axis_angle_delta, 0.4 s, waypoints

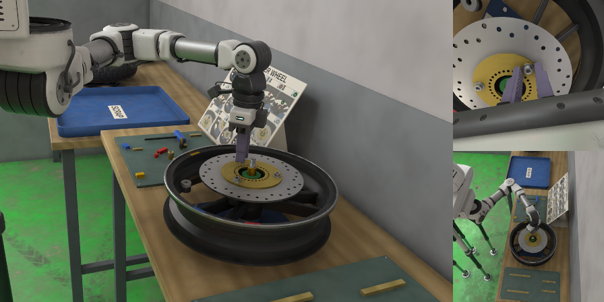R 660 7 140, 1 0 -100, 63 77 0, 21. Base. Camera 249 -801 541, 38 83 -40, 92 -38 8

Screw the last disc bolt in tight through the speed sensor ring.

position: 0.0 0.0 0.0; rotation: 0.00 0.00 1.00 34.5
base: 0.0 0.0 0.0
